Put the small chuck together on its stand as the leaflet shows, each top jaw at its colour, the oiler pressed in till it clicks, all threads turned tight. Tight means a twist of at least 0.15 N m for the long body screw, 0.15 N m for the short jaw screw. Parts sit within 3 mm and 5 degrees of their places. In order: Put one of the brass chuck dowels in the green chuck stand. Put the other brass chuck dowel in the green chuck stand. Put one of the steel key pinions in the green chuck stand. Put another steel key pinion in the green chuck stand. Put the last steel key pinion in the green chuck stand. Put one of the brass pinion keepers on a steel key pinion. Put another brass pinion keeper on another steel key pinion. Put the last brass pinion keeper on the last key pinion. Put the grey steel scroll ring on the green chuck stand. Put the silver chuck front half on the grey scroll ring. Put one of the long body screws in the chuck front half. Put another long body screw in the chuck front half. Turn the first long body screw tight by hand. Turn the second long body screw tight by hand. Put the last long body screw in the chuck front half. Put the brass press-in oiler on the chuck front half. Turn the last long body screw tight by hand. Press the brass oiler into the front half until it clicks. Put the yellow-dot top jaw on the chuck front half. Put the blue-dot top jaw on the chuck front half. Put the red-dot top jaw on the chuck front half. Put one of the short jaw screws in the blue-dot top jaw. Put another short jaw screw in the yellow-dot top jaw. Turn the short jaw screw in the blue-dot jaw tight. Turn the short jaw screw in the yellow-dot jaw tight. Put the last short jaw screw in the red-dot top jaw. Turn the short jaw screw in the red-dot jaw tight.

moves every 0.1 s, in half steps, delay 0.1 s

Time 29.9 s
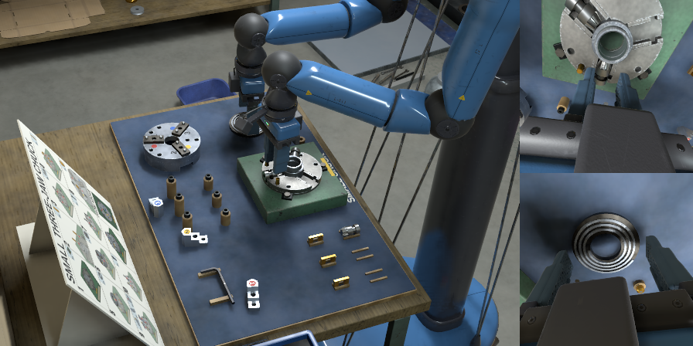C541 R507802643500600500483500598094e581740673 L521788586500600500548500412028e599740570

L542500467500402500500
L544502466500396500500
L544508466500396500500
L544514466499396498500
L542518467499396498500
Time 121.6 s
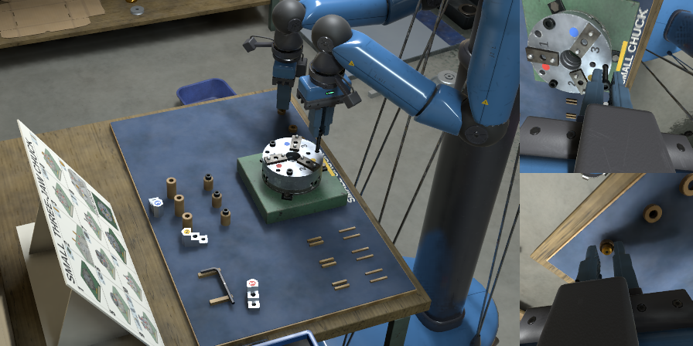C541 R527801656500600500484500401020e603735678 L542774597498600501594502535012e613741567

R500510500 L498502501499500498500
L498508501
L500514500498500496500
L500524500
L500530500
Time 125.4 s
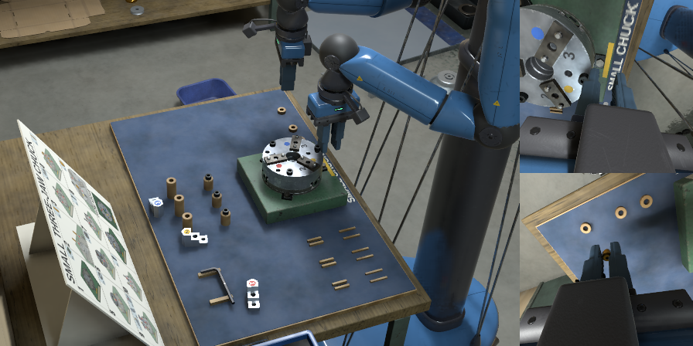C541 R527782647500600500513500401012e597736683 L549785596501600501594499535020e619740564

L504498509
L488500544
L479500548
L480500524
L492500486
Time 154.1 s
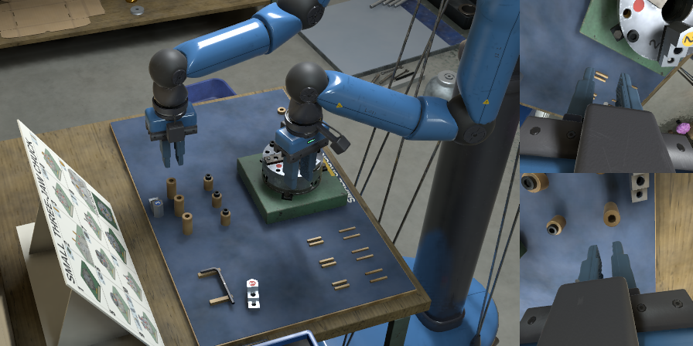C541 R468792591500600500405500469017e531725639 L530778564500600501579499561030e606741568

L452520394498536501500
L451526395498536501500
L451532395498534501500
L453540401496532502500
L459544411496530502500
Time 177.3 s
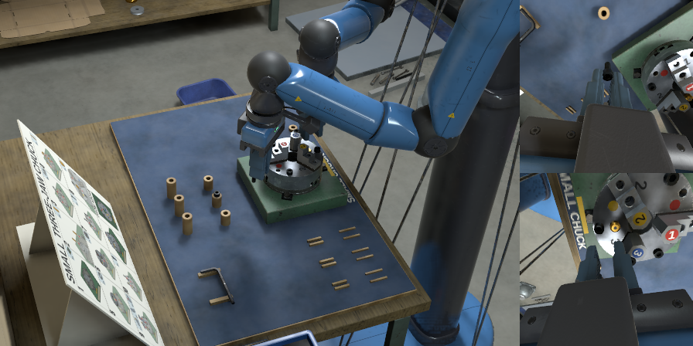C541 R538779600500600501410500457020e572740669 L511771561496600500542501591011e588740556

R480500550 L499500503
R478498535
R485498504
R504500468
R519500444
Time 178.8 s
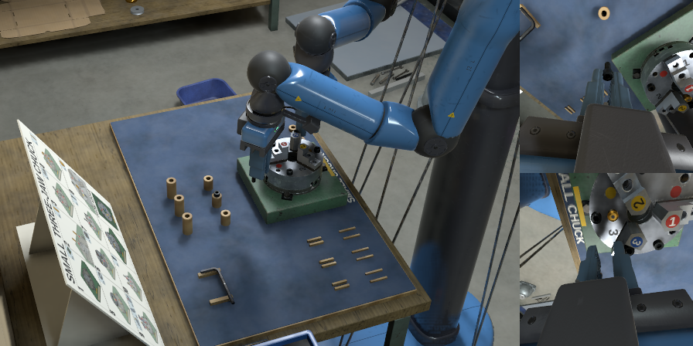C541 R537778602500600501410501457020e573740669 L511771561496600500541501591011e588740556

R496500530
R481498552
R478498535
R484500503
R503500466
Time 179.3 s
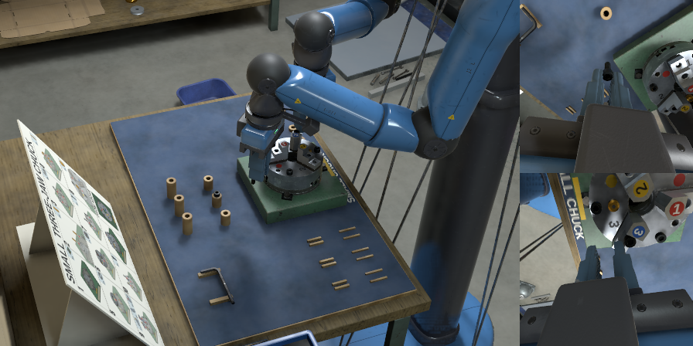C541 R535778606500600500410500457020e576739672 L511771560496600500541501591011e588740556

R521500443
R522500456
R513498490
R495498528
R481500552
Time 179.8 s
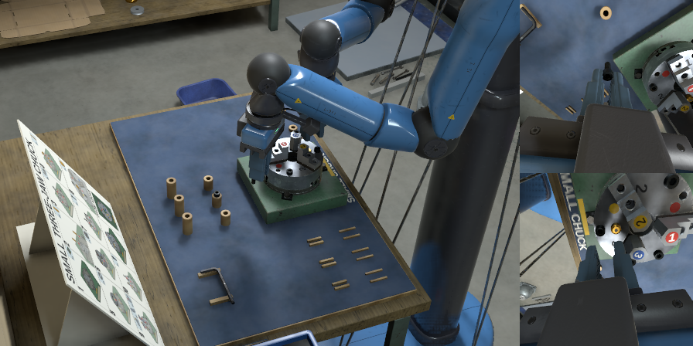C541 R539778600500600501410500457020e572740669 L511772560496600501541501591011e588740556

R479500537
R484500503
R502500464
R521500443
R521500454
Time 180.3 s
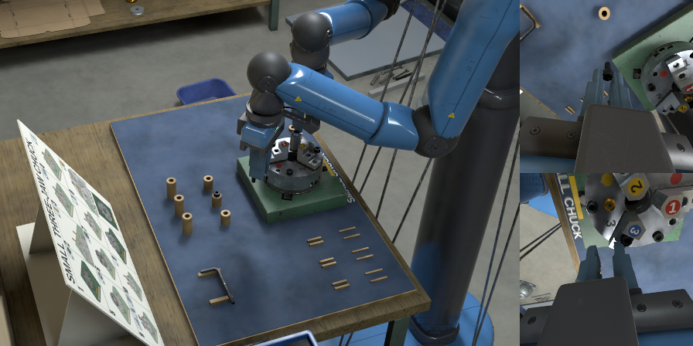C541 R536778605501600501410501457019e574739670 L511771561496600500541501591011e588740556

R513498490
R497498529
R481500552
R478500535
R484498503
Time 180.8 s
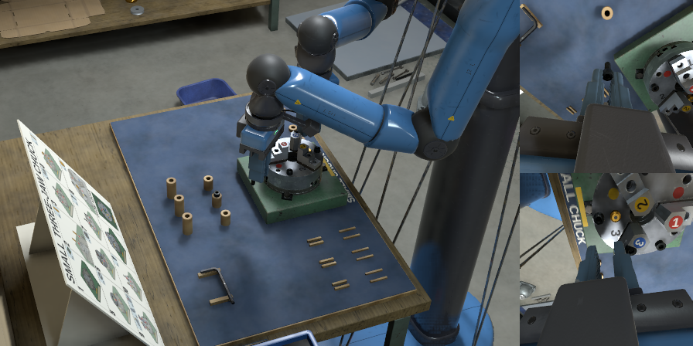C541 R537779605500600501410500457020e575739672 L511772559496600501541501591011e588740556

R503500466
R521500443
R522500456
R513498490
R498500525
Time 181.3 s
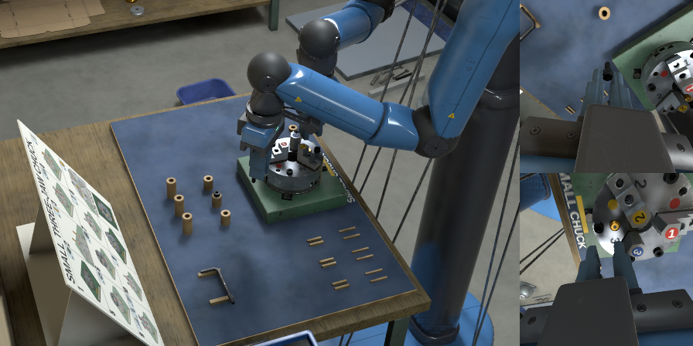C541 R538778600500600501410500457020e572740669 L511771560496600500541501591011e588740556

R485500541
R481500528
R486498502
R501498471
R514500451
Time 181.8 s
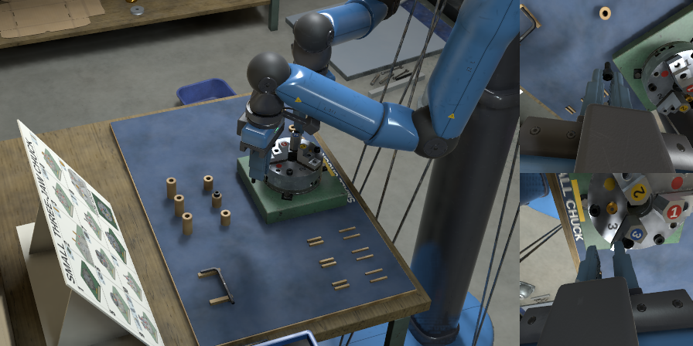C541 R536778605500600500410501457020e575739671 L511771560496600500541501591011e588740556

R518500462
R513498490
R501500522
R486500539
R477500523
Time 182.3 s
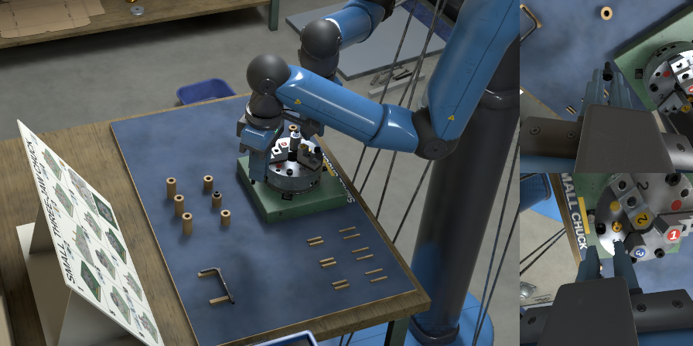C541 R539778600500600501410500457020e573739671 L511772560496600501541501591011e588740556

R478500499
R488498483
R492500477
R496500471
R498500466
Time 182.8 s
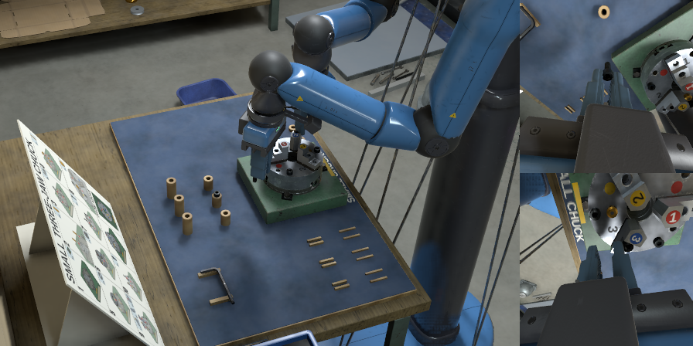C541 R536778604501600502410501457018e574740669 L512771561496600500541501591011e588740556

R497498468
hold
hold
hold
hold
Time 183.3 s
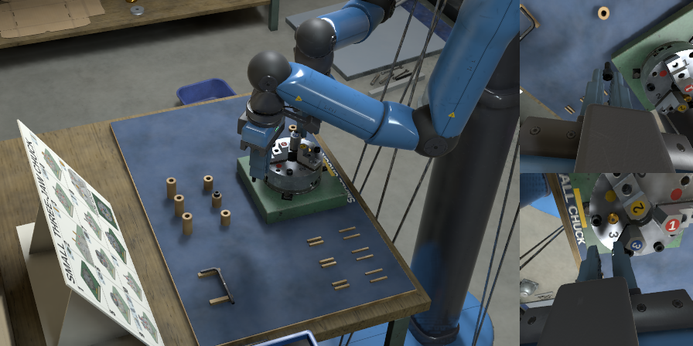C541 R537779602501600503409502458018e572740668 L511771561496600500541501591011e588740556

hold
L497502493
R493498479 L496504491
L496504491
hold
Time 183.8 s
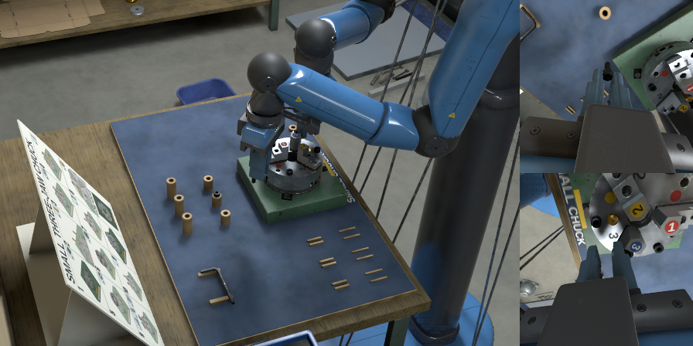C541 R537779602501600503409502458018e572740668 L511771560496600500541501591011e588740556

hold
R493498479494498502482
hold
hold
hold
hold
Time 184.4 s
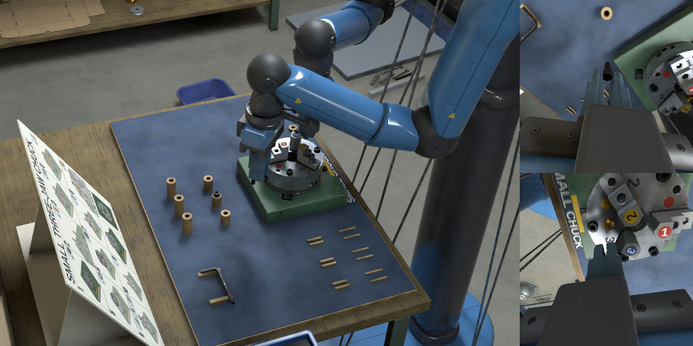C541 R536778600500600501409501458003e572740667 L511772560496600500541501591011e588740556

R500500500498498501500
R501498506498500501500
R497488519498518501500
R492480527500536500500
R481486517500542500500
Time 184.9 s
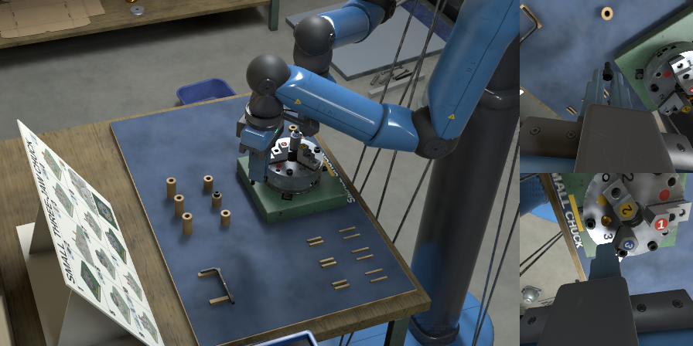C541 R535777602500600500406500466000e573740668 L511772560496600500541501591011e588740556

R470498500500542500500
R476506495500528500500
R492512497
R500522500
R503532501500502500500
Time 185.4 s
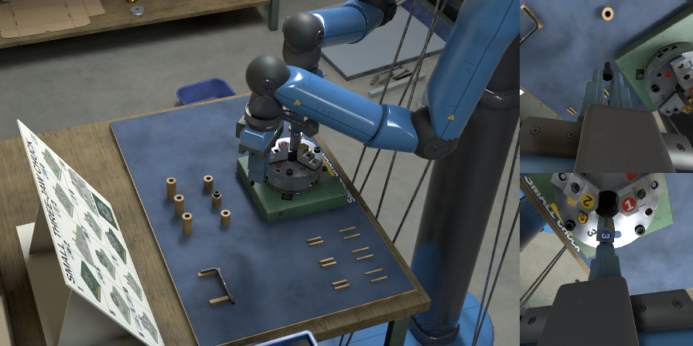C541 R531777602500600500400500490000e573740667 L510772559496600501541501591011e588740556

R503534501502514499500
R504534500504528498500
R505534502503534497500 L494502496
R505534502503536497500
R504534500505536496500
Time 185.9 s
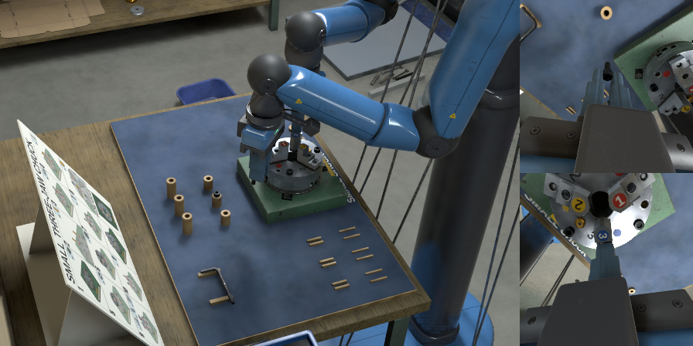C541 R531777602499600498400499508000e573740667 L511772560496600500541501591011e588739556

R506534499505536496500
R506534499504538498500
R506534499503536497500
R506522499503522497500
R504508500503508497500
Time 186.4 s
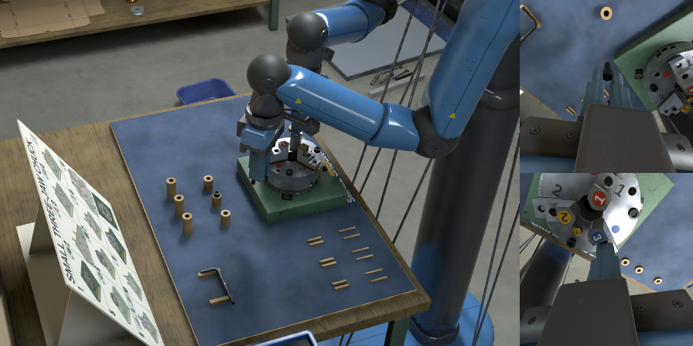C541 R532777602499600499410499543000e573740667 L511772560496600500541501591011e588740556

R504504500
hold
hold
hold
R504490498500498500522
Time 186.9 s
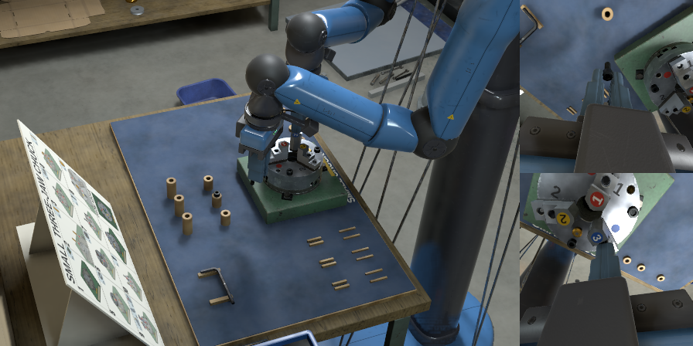C541 R532777602499600500411500545000e573740667 L510772559496600500541501591011e588740556

R499480498498498501500
R480484498
R457494497498500501500
R427500497498498501500
R400504495
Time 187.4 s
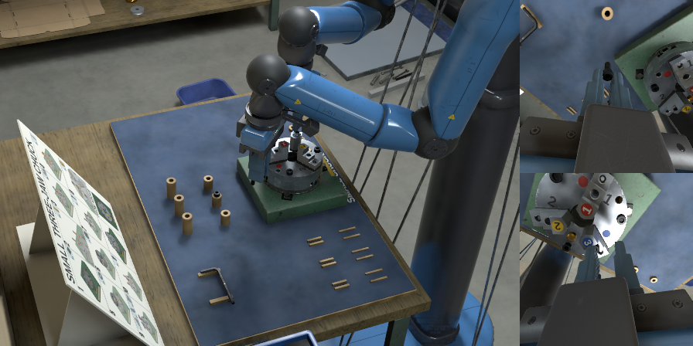C541 R525774602499600498410500544022e572740664 L511772559496600500541501591011e588740556

R386514493502498499500
R384530493506496498500
R392544496
R407552496 L501500502
R440560497 L511496510501500502500
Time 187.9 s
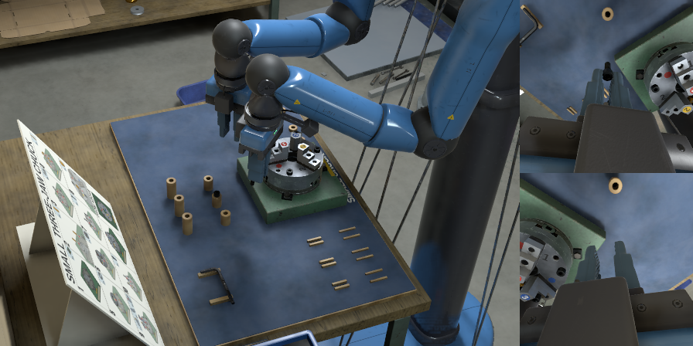C541 R498780600501600500409501542022e557740649 L510772559496600500541501591011e588740556

R470562500 L525490522501500506500
R489540500499498503500 L548488540501500506500
L568488556502500506500
L580490564505502507500
L583490567506502504500
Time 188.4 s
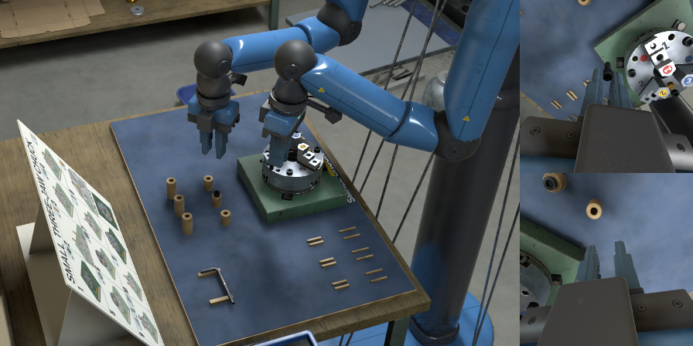C541 R489792600501600500409501541022e553739646 L522769570491600501541502591011e598741556

L574492562505500502500
L560498548504500498500
L539514529501500493500
L519528514497500488500
L507520506
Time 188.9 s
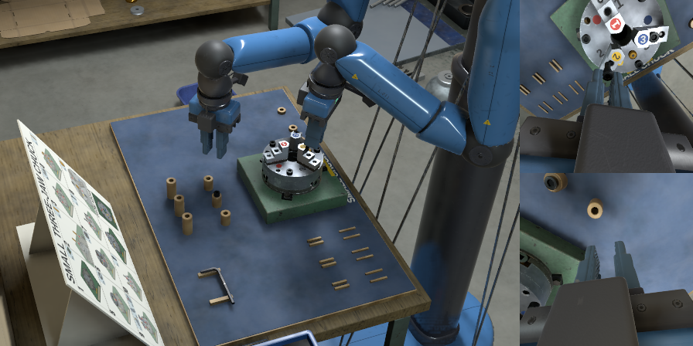C541 R489792599500600500409500541022e553739647 L538769582491600504541500591012e612741552

L501506502
hold
hold
hold
hold
L501500502
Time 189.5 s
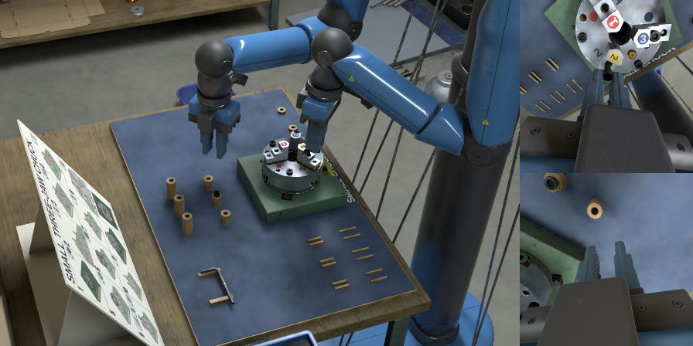C541 R489792599500600500409500541022e553739647 L539772583494600503542500591011e611741552

L502498504
L503498503
hold
hold
hold
hold
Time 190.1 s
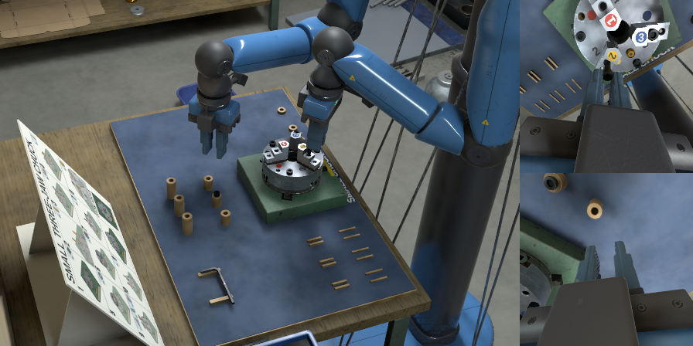C541 R489792599500600500409500541022e553739647 L539772583494600503542500591011e611741552

L499500498
L499502498
L500504500499500498500
L500506500498500496500
L498512501498500494500
L498518501497500493500
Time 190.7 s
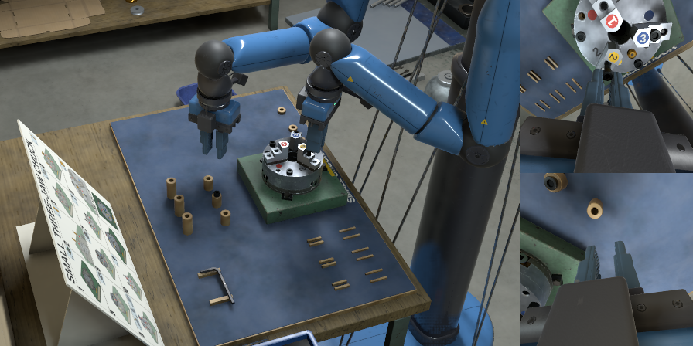C541 R489792599500600500409500541022e553739647 L539773583496600502542500591011e611741552

L498520501497500493500
L498518501
L500514500
L502508499
hold
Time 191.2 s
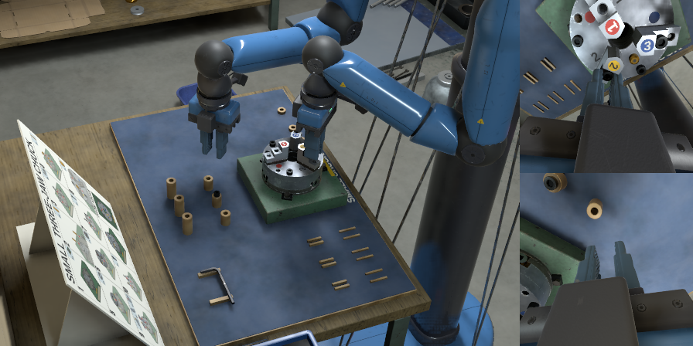C541 R489792600500600500409500541022e553739647 L539777583500600500542500591012e609741553

hold
hold
L500504500499500498510
L500504500499500498509
hold
R500500500
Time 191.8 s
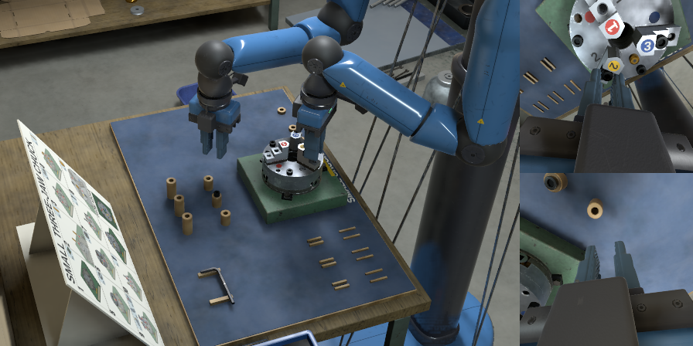C541 R489792599500600500409500541022e553739647 L539778583501600500542500591021e609741553

L504498498500496500500
L510496498501490502500
L515498496501486502500
L517500495500484500500
L513502490500480500500
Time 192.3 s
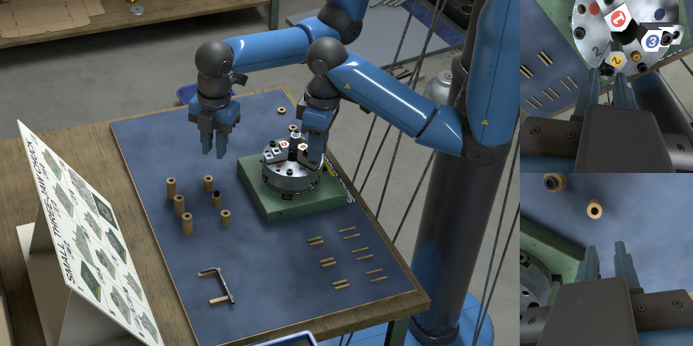C541 R489792599500600500409500541022e553739647 L540778583500600500536500593020e611741552

L505502482500476500500
L497502477500474500500
L493502475500472500500
L493500483500476500500
L491500504
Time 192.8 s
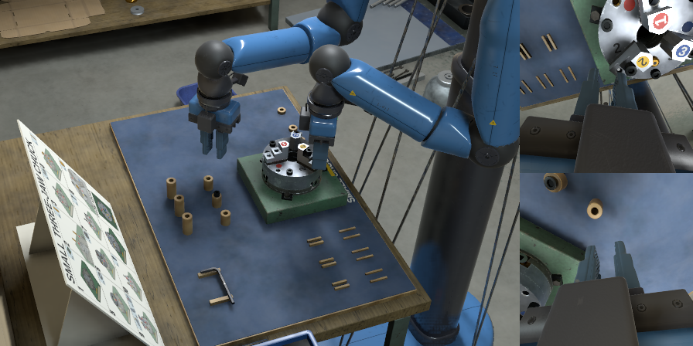C541 R489792599500600500409500541022e553739647 L541778578500600501513499599020e614740551

L473500514
L448500511
L438500507
L462500499
R495502504500500500500 L505498491
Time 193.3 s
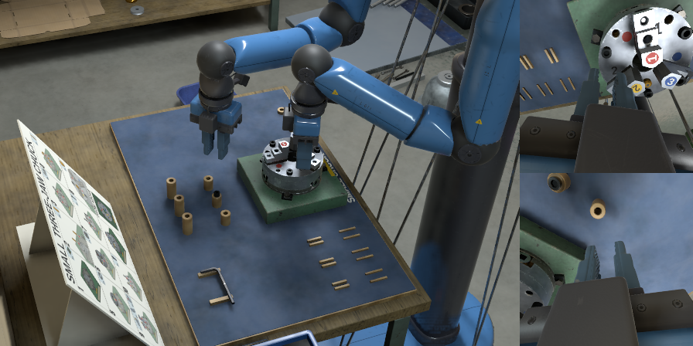C541 R489792599500600500409500541022e553739647 L533779578500600500508500600020e606741554

L546498491
L554498499
L532498508
L492500512
L450500515
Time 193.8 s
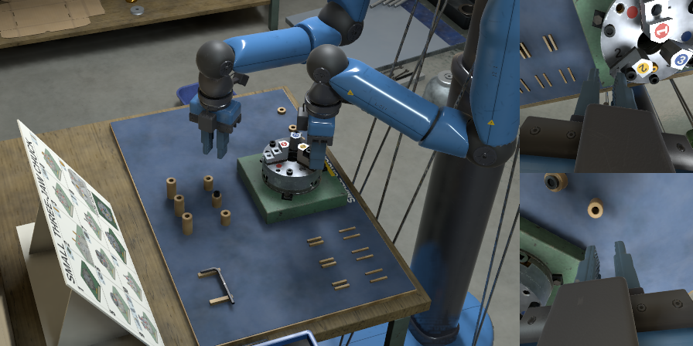C541 R489792599500600500409500541022e553739647 L540778578500600500508500600020e613740552

L439500509
L462500499
L505500491
L546498491
L555498496
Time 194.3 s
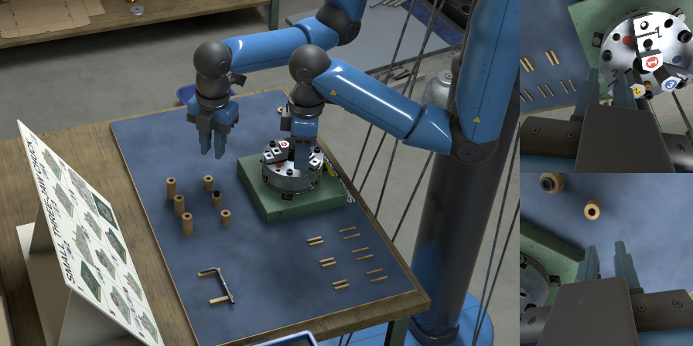C541 R488792600500600500409500541022e553739647 L532779578501600500508500600020e607741554

L531498506
L488500514
L447502514
L438502507
L462500499
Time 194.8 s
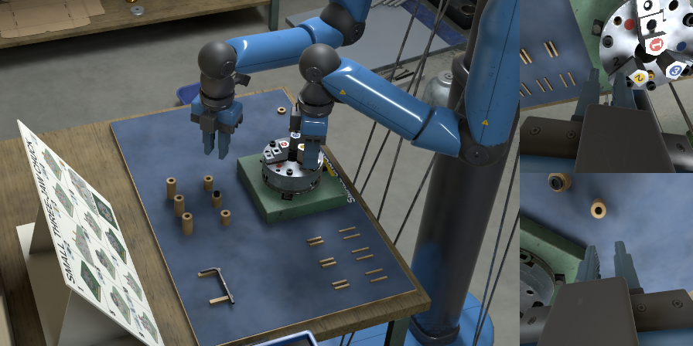C541 R490791599499600500409499541022e553739646 L537778578500600500508500600019e609741554

L505500491
L548498490
L555498496
L531500506
L488500514
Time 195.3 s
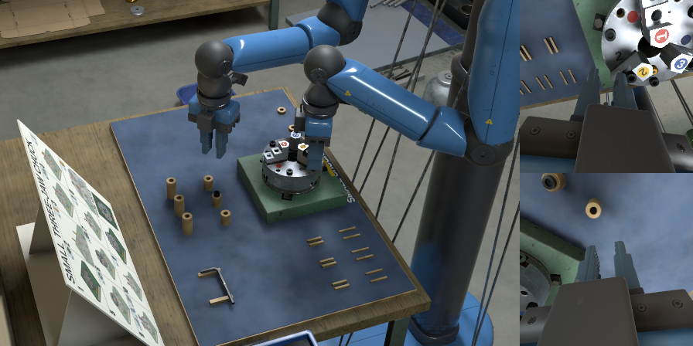C541 R489792600500600500409500541022e553739647 L540778577500600500508500600020e612740552

L447500514
L436500508
L462500499
L505498491
L548498490
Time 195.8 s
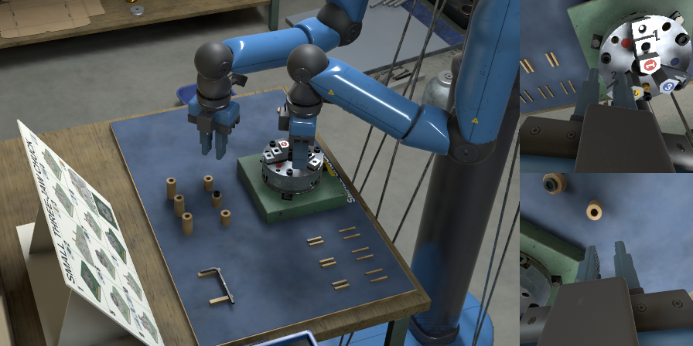C541 R488792600500600500409500541022e553739647 L531779578501600500508500600020e605741555

L555498496
L531500506
L490500513
L447500514
L436500508
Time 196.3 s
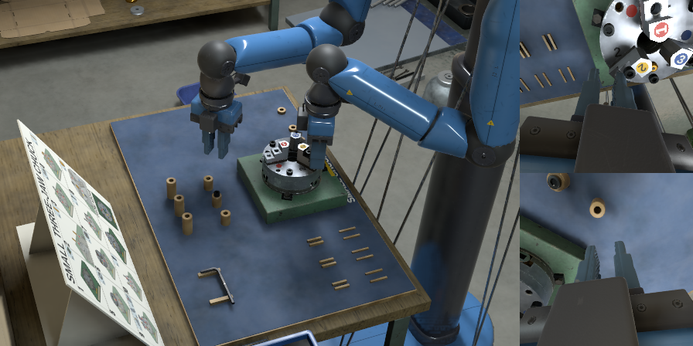C541 R490791599499600500409499541022e553739647 L539778578501600500508500600019e612741552

L461500500
L505498491
L548498490
L555498496
L531498506
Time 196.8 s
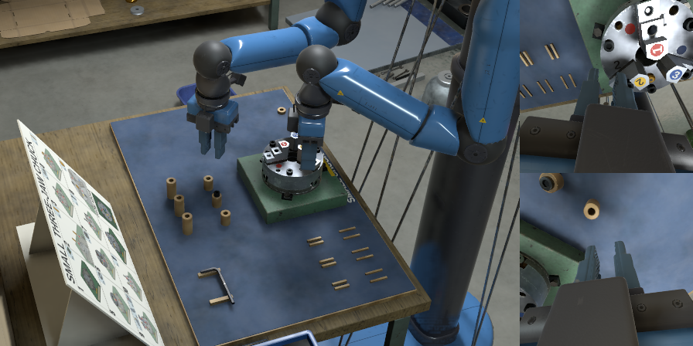C541 R488792600500600500409500541022e553739647 L537778577500600500508500600020e610741553

L490500513
L447502514
L435502506
L452502499
L497500493
